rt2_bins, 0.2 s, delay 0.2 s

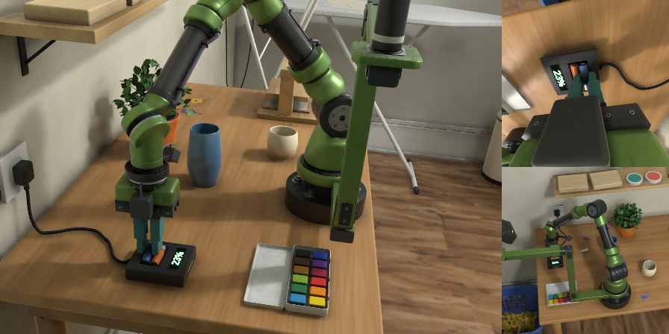R 292 286 44, 0 0 -100, 100 2 0, 15. Camera 36 1024 593, 11 -88 -45, -99 -15 6

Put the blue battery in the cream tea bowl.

0 128 128 128 128 128 128 228
